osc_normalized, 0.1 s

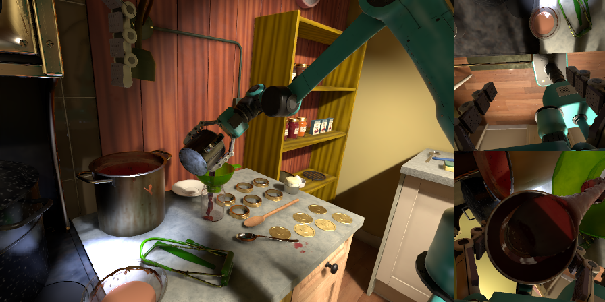R 624 -185 238, 24 75 -62, -65 -35 -67, 94. L 427 205 439, 0 0 -100, 0 -100 0, 116. Camera 164 284 457, 59 -75 -30, -78 -63 6

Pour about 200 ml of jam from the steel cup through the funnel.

[0.003, -0.009, 0.006, 0.048, 0.018, 0.001, -0.36, 0.000, 0.000, 0.000, 0.000, 0.000, 0.000, -1.00]
